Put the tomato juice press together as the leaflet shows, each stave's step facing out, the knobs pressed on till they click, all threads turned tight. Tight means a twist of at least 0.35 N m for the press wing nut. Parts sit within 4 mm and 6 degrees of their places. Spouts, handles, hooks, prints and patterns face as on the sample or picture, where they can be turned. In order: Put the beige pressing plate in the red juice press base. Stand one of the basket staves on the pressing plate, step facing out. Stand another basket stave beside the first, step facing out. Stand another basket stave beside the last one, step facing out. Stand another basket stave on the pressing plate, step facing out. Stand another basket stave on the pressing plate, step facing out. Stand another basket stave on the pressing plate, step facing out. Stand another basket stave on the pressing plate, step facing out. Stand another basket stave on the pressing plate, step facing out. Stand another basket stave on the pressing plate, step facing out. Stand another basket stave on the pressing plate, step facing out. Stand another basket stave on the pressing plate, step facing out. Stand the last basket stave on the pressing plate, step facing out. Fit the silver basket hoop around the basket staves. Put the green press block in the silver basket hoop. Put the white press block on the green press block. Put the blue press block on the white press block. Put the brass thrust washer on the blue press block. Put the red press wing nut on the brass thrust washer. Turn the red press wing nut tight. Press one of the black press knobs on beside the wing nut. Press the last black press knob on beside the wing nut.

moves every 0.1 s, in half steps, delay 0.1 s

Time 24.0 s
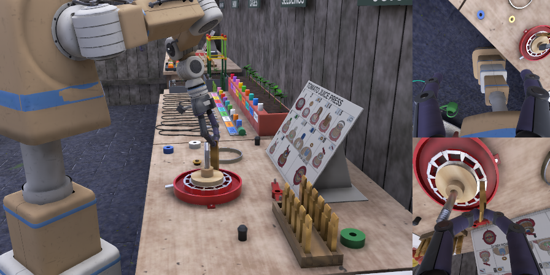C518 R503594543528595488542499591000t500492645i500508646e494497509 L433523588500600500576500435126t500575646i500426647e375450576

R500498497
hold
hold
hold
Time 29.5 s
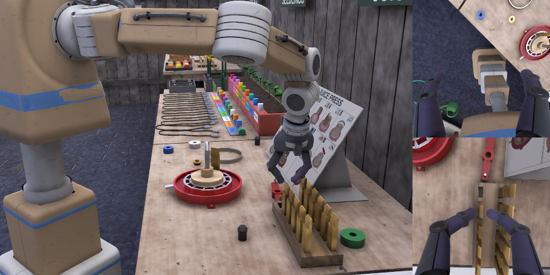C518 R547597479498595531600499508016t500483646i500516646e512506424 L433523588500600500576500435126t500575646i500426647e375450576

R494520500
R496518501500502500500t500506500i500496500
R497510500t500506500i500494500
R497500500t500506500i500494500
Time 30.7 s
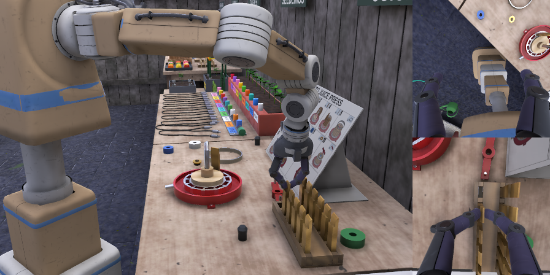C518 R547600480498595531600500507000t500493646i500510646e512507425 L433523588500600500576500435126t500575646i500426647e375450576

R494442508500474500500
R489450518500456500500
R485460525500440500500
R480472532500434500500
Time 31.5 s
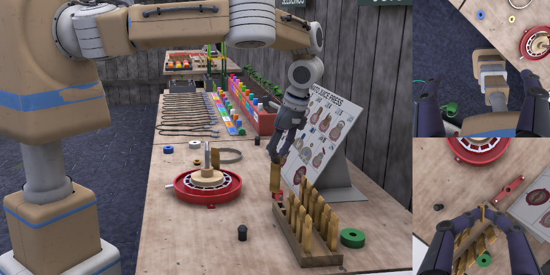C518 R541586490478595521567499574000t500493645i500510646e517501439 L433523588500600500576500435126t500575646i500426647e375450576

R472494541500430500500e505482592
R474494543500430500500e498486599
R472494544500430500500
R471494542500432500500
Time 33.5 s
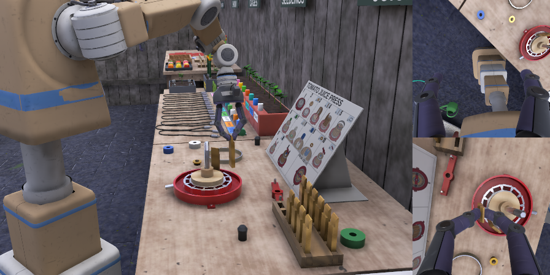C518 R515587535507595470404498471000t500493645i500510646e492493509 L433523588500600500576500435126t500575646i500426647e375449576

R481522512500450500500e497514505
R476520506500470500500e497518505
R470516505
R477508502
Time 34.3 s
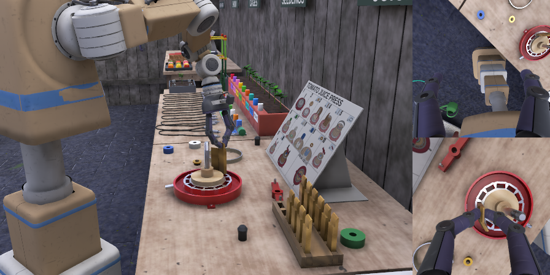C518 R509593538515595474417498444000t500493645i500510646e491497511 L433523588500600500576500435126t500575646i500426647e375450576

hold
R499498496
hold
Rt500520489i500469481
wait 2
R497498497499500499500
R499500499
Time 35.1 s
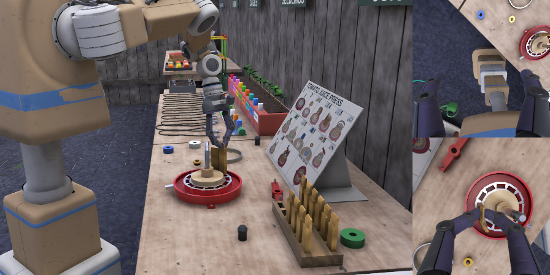C518 R509593538515595474417498444000t500493646i500510646e491497511 L433523588500600500576500435126t500575646i500426647e375450576

R499502499497502500500
R499504499
R499508499
R497508497
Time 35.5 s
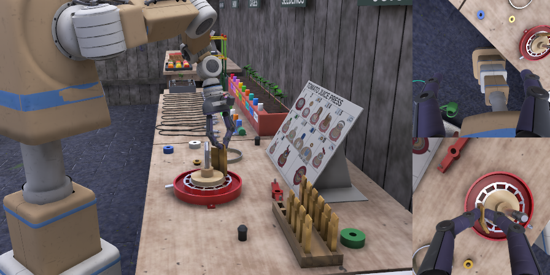C518 R509594538515595472417497444000t500493646i500510646e490498512 L433523588500600500576500435126t500575646i500426647e375450576

R497508497
R497508497
R497508497
R497508497t500514493i500477488
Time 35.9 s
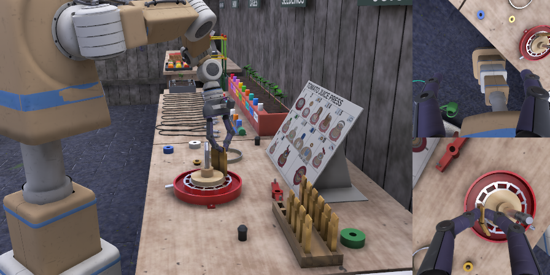C518 R509597538515595472417497444000t500493646i500510646e490500512 L433523588500600500576500435126t500575646i500426647e375450576

R497506497t500504498i500493497
R497502497t500499500i500501500
Rt500497500i500503500
Rt500494500i500505500
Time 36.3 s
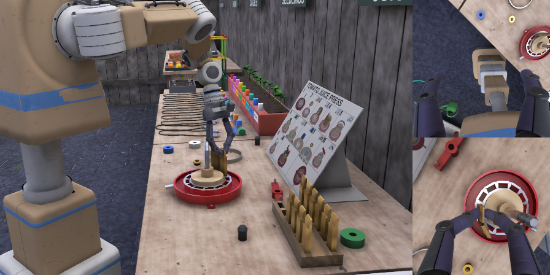C518 R509599538515595472417497444003t500491646i500511647e489502513 L433523588500600500576500435126t500575646i500426647e375450576

Rt500493500i500505500
Ri500503500
R497494497i500502500
R497478497
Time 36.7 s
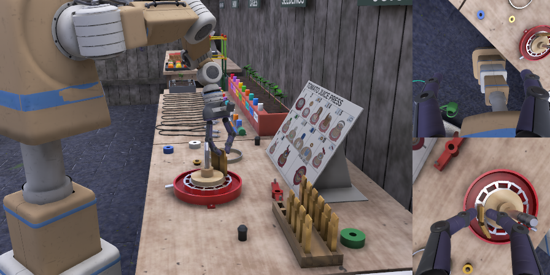C518 R509599538515595472417497444015t500484646i500516647e489502513 L433523588500600500576500435126t500575646i500426647e375450576

R499460496501504499500t500499500
R502448493507520496500
R504444486512538492500
R510450475516550488500
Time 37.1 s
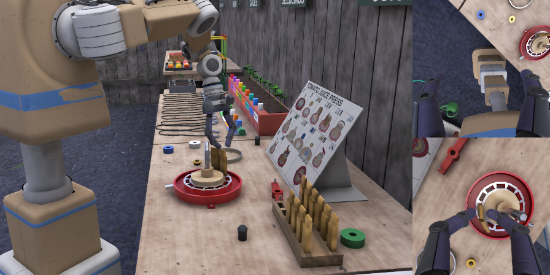C518 R509592538515595473413500450016t500483646i500516647e492496510 L433523588500600500576500435126t500575646i500426647e375450576

R516462464519560488500
R521476457520564490500
R522488453519562491500e543486440
R524494452517562492500e537486440
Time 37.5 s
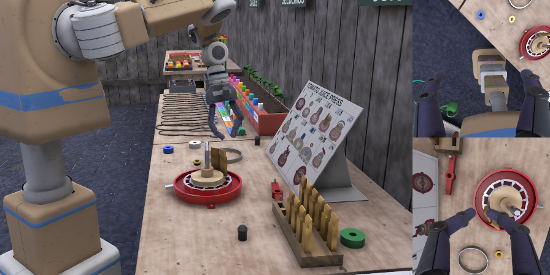C518 R513584531513597481401512491017t500483646i500516647e503490497 L433523588500600500576500435126t500575646i500426647e375450576

R524498452519566494500e537496434
R524500452517564495500
R525500450516564497500
R525500450517566498500
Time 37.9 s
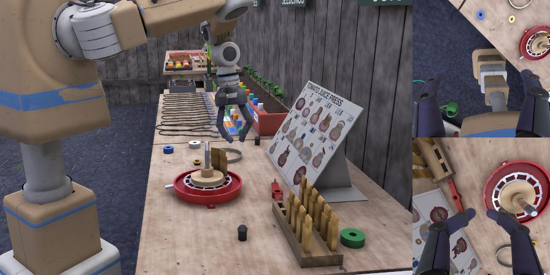C518 R519584521511599488409515539017t500483646i500516647e511489482 L433524588500600500576500435126t500575646i500426647e375449576

R524500452517566498500
R522500450516566499500
R522500453517564501500
R524500452515564502500
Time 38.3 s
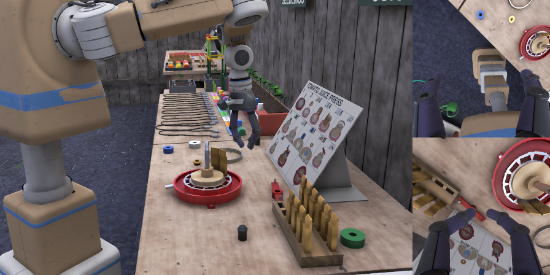C518 R525585510508600496440508580017t500483646i500516647e517492465 L433523588500600500576500435126t500575646i500426647e375449576

R524500452514564504500e504508432
R525500453515566505500
R524498452514566506500
R524498452514564506500
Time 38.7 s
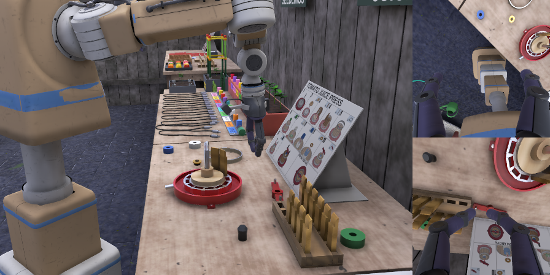C518 R530585500506600505485496599017t500483646i500516647e518495448 L433523588500600500576500435126t500575646i500426647e375450576

R522500453514564509500
R522500453512564511500
R524500452512564511500
R524500452512564513500
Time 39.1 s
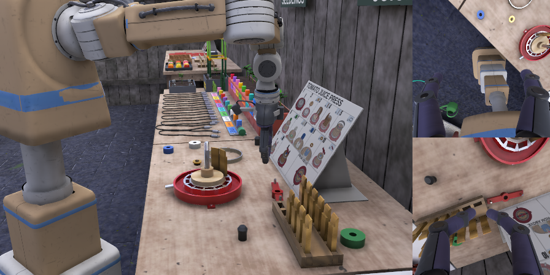C518 R536586490503599513534487593017t500483646i500516647e515499434 L433523588500600500576500435126t500575646i500426647e375450576

R524500452512564513500
R524500452511564515500
R524502452510564518500
R522508453510564518500
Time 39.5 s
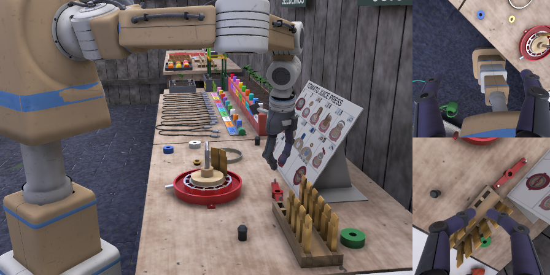C518 R542586480501598521575486565017t500483646i500516647e511503423 L433523588500600500576500435126t500575646i500426647e375450576

R521514457510564518500
R516522467509558519500
R511530477508548517500
R506534486504530510500
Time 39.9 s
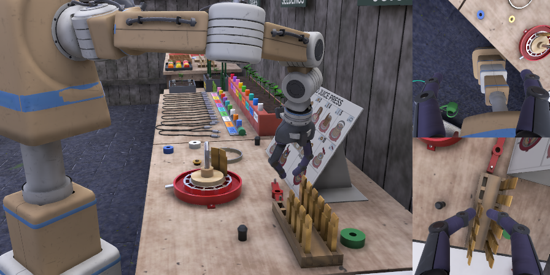C518 R547590471498596529597495522017t500483646i500516647e509505417 L433523588500600500576500435126t500575646i500426647e375450576

R502530493503514503500
R497516497
hold
hold
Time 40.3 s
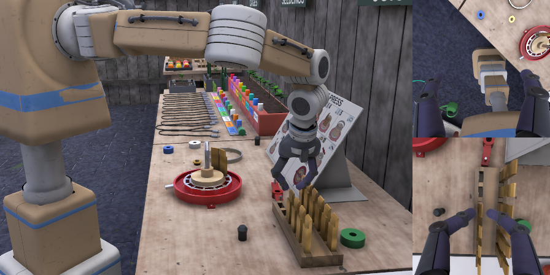C518 R548597469498595531600500508017t500483646i500516647e509507418 L433524588500600500576500435126t500575646i500426647e375450576

hold
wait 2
R496496501
R497494503
hold
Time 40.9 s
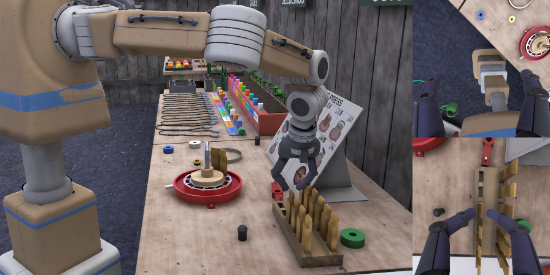C518 R548597469498595531600500508017t500483646i500516647e509507417 L433523588500600500576500435126t500575646i500426647e375450576

R496496501
hold
hold
R497504500
R497514500t500501500i500498500
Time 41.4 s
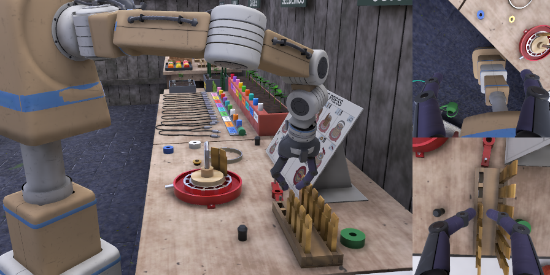C518 R548597469498595531600500508017t500483646i500516647e509507418 L433523588500600500576500435126t500575646i500426647e375450576

R496520498t500505500i500495500
R494520500i500495500
R496514501t500505500i500494500
R497504500t500505500i500494500
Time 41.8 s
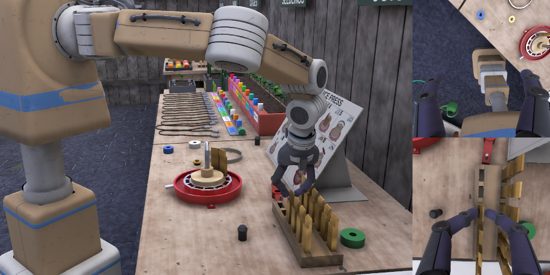C518 R548602469498595531600500508009t500487646i500512647e509508419 L433523588500600500576500435126t500575646i500426647e375450576

Rt500505500i500494500
Rt500501500i500498499
Rt500508496i500486493
R497486500t500516491i500475485
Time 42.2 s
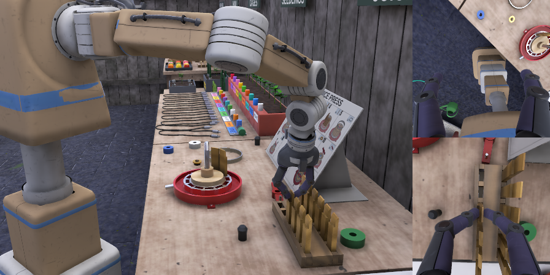C518 R548602469498595531600500508004t500489647i500510647e509508419 L433523588500600500576500435126t500575646i500426647e375450576

R497468500t500521488i500470481
R496450504500494500500
R493440507500482500500
R489442515500464500500
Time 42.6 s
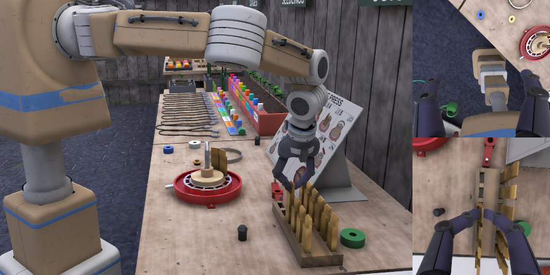C518 R548595470497595531599499511000t500491645i500508646e509507418 L433523588500600500576500435126t500575646i500426647e375450576

R484450527500446500500t500519490e523478541
R479466540499434501500e532474563
R475480547499432499500
R472488547499432499500
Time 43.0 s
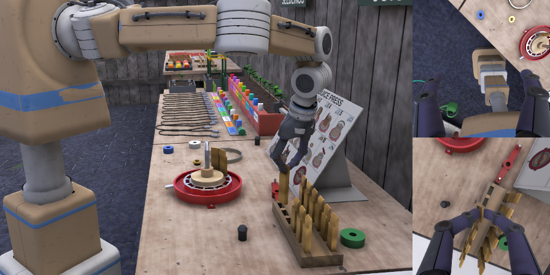C518 R544587476485595527586499551000t500491645i500508646e512503425 L433524588500600500576500435126t500575646i500426647e375450576

R471492548500432500500
R471494548500432500500
R469494549500432500500
R470494551500432500500
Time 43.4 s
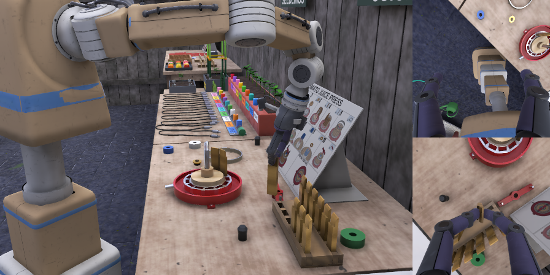C518 R538586486474595516550499587000t500491645i500508646e517500440 L433523588500600500576500435126t500575646i500426647e375450576

R469496549500432500500
R469496549500432500500
R469494549500432500500e491484597
R469494549500434500500
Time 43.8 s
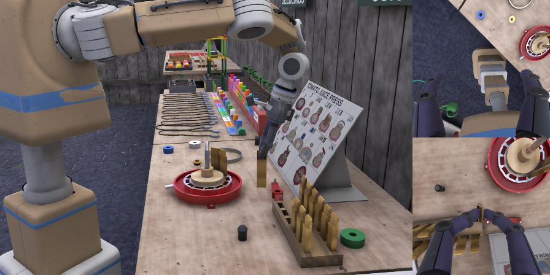C518 R533586497469595501501499600000t500491645i500508646e518497458 L433523588500600500576500435126t500575646i500426647e375450576

R468494551501432499500
R468496548500432500500
R468494548500432500500
R468494548500434500500
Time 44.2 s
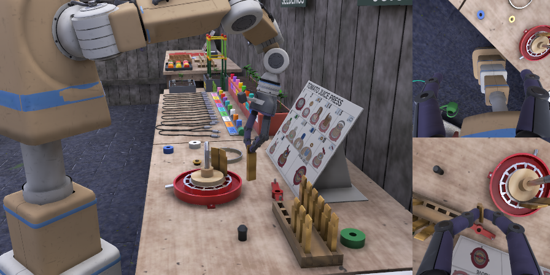C518 R527585508472595486452499588000t500491645i500508646e514494477 L433523588500600500576500435126t500575646i500426647e375450576

R466494549501432501500
R468496548501432501500
R468496548501430499500
R466504546501432499500
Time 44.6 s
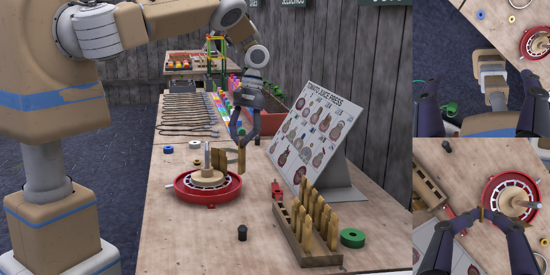C518 R521585518482595475415498552000t500491645i500508646e507493493 L433523588500600500576500435126t500575646i500426647e375449576

R469514544500432500500
R473524535500436500500e465528548
R479528524500444500500
R478526517500460500500
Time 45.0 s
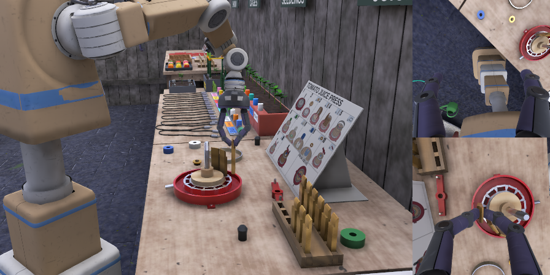C518 R516589527496595469400498506000t500491645i500508646e498494504 L433523588500600500576500435126t500575646i500426647e376449576

R474520518
R477512513
R487504506501500499500
hold
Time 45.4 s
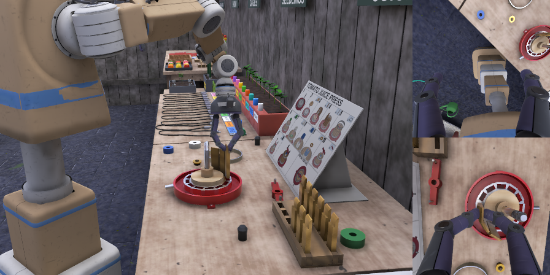C518 R512594531500595469400498493000t500491645i500508646e495498508 L433523588500600500576500435126t500575646i500426647e375449576

hold
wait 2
R497496497
R497496494
hold
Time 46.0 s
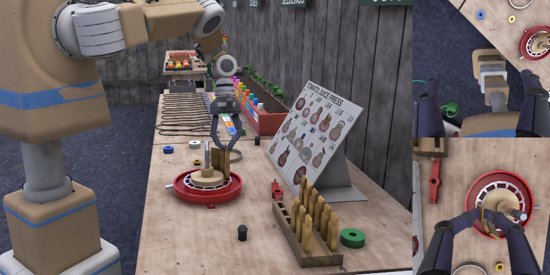C518 R512594531500595469400498493000t500491645i500508646e495497508 L433523588500600500576500435126t500575646i500426647e375449576

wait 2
R497498497
R497502494
R497504494
R497506497
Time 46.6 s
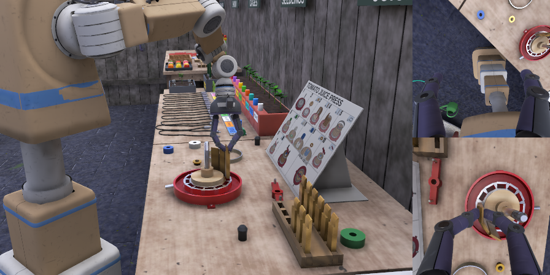C518 R512594531501595469400498493000t500491645i500508646e495497508 L433523588500600500576500435126t500575646i500426647e375449576

R497508497
R497508497
R497508497
R497508497
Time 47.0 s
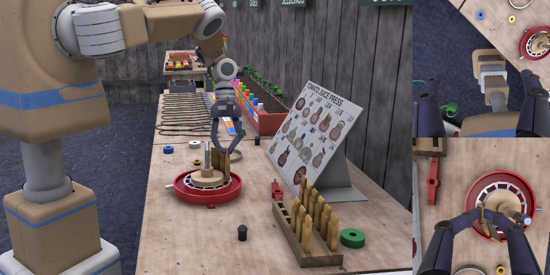C518 R512596530500595469400498493000t500491645i500508646e495499508 L433523588500600500576500435126t500575646i500426647e375449576

R497508497500500500500
R496508498t500513494i500480490
R496506498t500503499i500495498
Rt500498500i500501500
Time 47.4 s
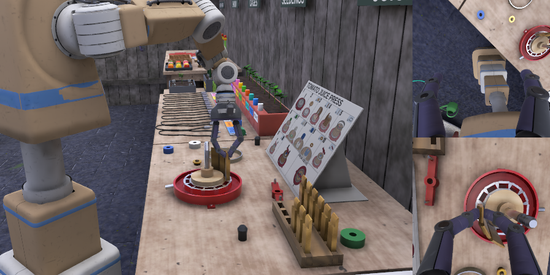C518 R512599530500595469400498493000t500491645i500508646e495501508 L433523588500600500576500435126t500575646i500426647e375449576

R497498497t500497500i500503500
Rt500496500i500504500
hold
Ri500503500
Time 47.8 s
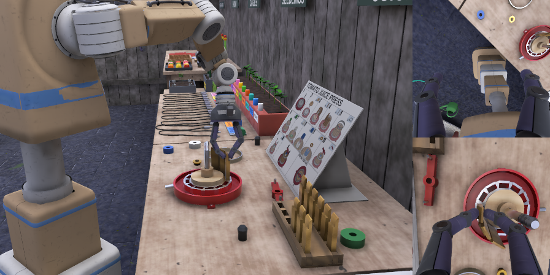C518 R512599530500595469400498493007t500488646i500511646e495502508 L433523588500600500576500435126t500575646i500426647e375449576

Rt500498500i500503500
R497492497t500497500i500503500
R497476497
R499458496501504499500i500502500
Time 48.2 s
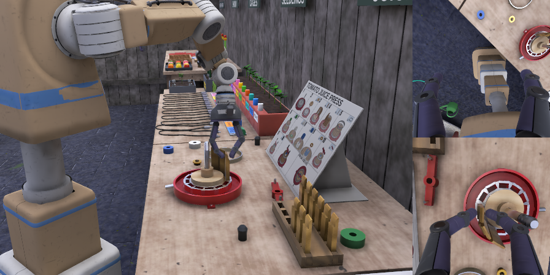C518 R512598530500595469400498493014t500484646i500515646e495501508 L433523588500600500576500435126t500575646i500426647e375449576

R501448489503520495500
R505446479508536490500
R513452464509552486500
R520466450511560485500
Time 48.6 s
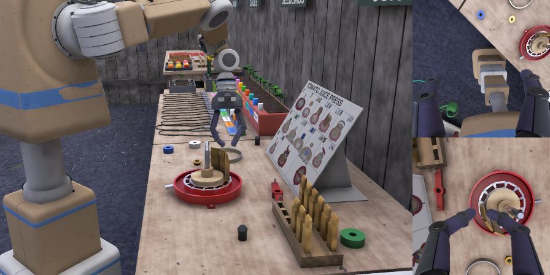C518 R513588528500596473401503512017t500483646i500516646e500493502 L433523588500600500576500435126t500575646i500426647e375449576

R524482446512564486500
R527494441513566488500
R527498441513566488500
R526498442512564489500
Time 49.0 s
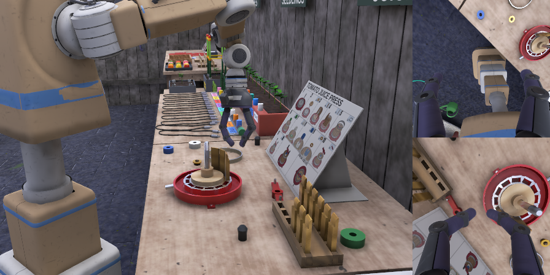C518 R519585516500599483418510557017t500483646i500517646e511491484 L433523588500600500576500435126t500575646i500426647e375449576

R526498442512566492500
R526498442513566494500
R526498442513568496500
R526498442511566498500
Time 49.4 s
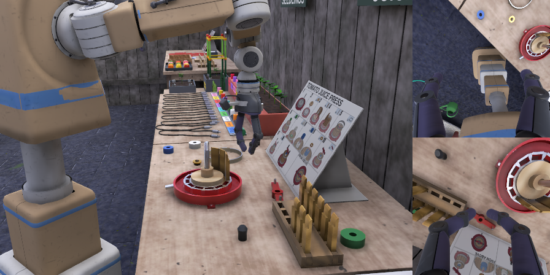C518 R525585504499600493456506590017t500483646i500517646e517493464 L433523588500600500576500435126t500575646i500426647e375449576

R526500442511566498500
R526500442513566499500
R526498442513566502500
R526498442511566503500
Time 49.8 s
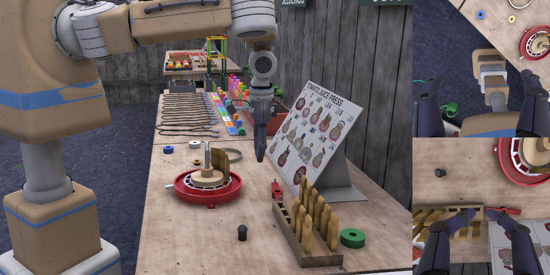C518 R532586492498600503504497600017t500483646i500517646e517496445 L433523588500600500576500435126t500575646i500426647e375449577

R526498442511568503500
R526498442511566506500
R527498443512564508500
R526500445511564509500
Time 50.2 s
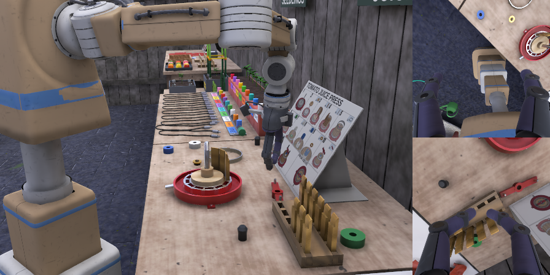C518 R538586479498599513553490584017t500483646i500517646e514501428 L433523588500600500576500435126t500575646i500426647e375449577

R526498445511564512500
R527500443511564512500
R526506445511562512500
R523512447511562515500
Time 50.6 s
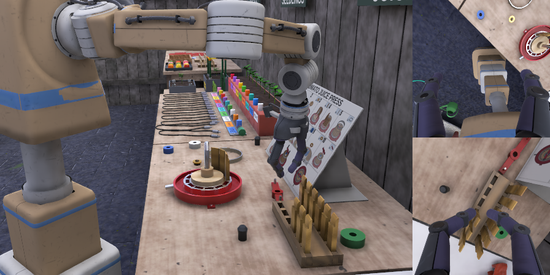C518 R545587467498597522587491548017t500483646i500517646e508504417 L433523588500600500576500435126t500575646i500426647e375449577

R516524458511558515500
R511534471509548513500
R505536482505530509500
R502530493503512503500
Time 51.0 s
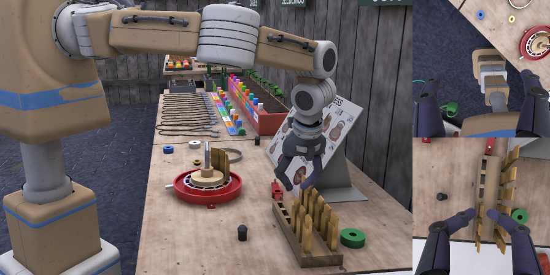C518 R548593459497595530599499511017t500483646i500517646e506506413 L433523588500600500576500435126t500575646i500426647e375449577

R497516497
hold
hold
hold
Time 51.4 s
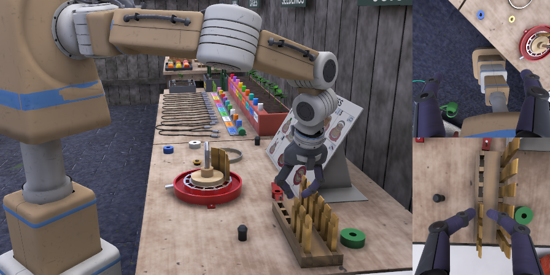C518 R549597459498595531600500508017t500483646i500517646e506507413 L433523588500600500576500435126t500575646i500426647e375449577

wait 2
R497496503
hold
R497496503
hold
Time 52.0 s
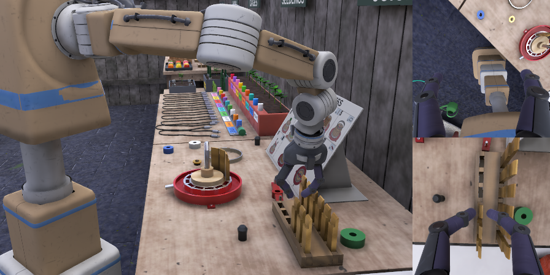C518 R549597459498595531600500508017t500483646i500517646e506507413 L433523588500600500576500435126t500575646i500426647e375449577

hold
R496506498
R496518498t500505500i500495500
R497522500500502500500
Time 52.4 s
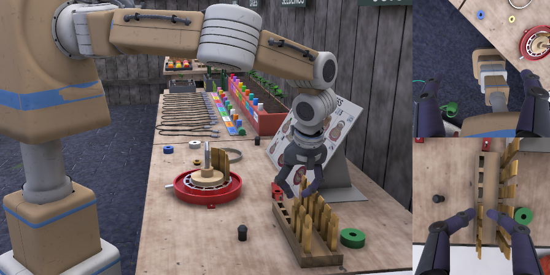C518 R549598459498595531600500508017t500483646i500517646e506507414 L433523588500600500576500435126t500575646i500426647e375449577

R497518500
R497510500t500505500i500495500
Rt500504500i500495500
Rt500504500i500495500
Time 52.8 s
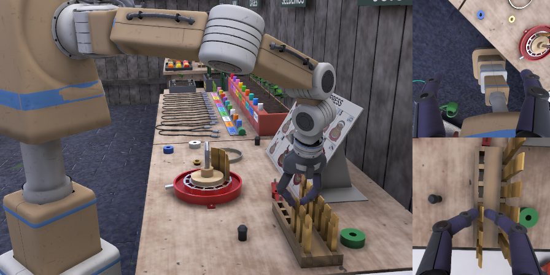C518 R549602459497595531600500507007t500489646i500512647e507507415 L433523588500600500576500435126t500575646i500426647e375449577

Rt500503498i500494497
Rt500511494i500483491
Rt500518490i500473484
R496494501t500520489i500471483
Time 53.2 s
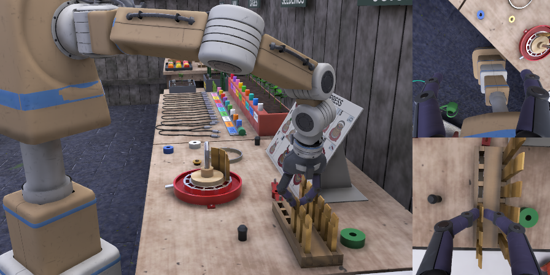C518 R549602459498595531600500507001t500491645i500509646e507507415 L433523588500600500576500435126t500575646i500426647e375449577

R496478501
R497460500499498499500
R496444504500488500500
R494436514500474500500
